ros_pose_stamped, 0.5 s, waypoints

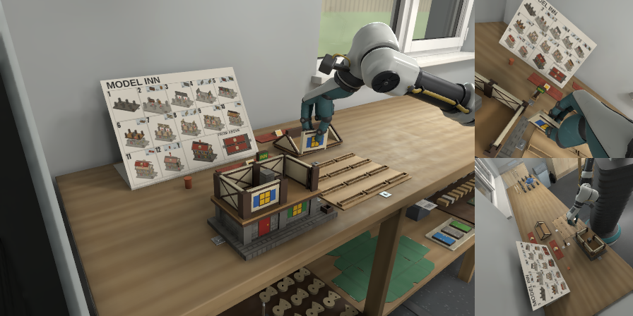R 451 -398 156, 4 2 -100, 50 -87 0, 4, tips 15 37 125, 24 55 126, 6 55 126, -10 40 59, -21 39 53. Base. Camera 673 275 400, -6 -92 -40, -100 7 -2
pose: {position: {x: 0.4513, y: -0.3984, z: 0.1561}, orientation: {x: -0.966, y: -0.257, z: -0.021, w: 0.004}}
gripper: {position: 0.0037}
thumb: {thumb_x: 0.0149, thumb_y: 0.0365, thumb_z: 0.1246}
index: {index_x: 0.0237, index_y: 0.0554, index_z: 0.1256}
middle: {middle_x: 0.0058, middle_y: 0.0551, middle_z: 0.1259}
ring: {ring_x: -0.0097, ring_y: 0.0400, ring_z: 0.0585}
little: {little_x: -0.0212, little_y: 0.0395, little_z: 0.0528}
base: {forward: 0.0000, left: 0.0000, turn_left: 0.000}

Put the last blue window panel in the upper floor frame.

pose: {position: {x: 0.5052, y: -0.3020, z: 0.1970}, orientation: {x: -0.965, y: -0.258, z: -0.050, w: 0.012}}
gripper: {position: 0.0000}
thumb: {thumb_x: 0.0162, thumb_y: 0.0461, thumb_z: 0.1216}
index: {index_x: 0.0228, index_y: 0.0504, index_z: 0.1239}
middle: {middle_x: 0.0055, middle_y: 0.0499, middle_z: 0.1236}
ring: {ring_x: -0.0105, ring_y: 0.0413, ring_z: 0.0573}
little: {little_x: -0.0210, little_y: 0.0403, little_z: 0.0518}
base: {forward: 0.0000, left: 0.0001, turn_left: 0.000}
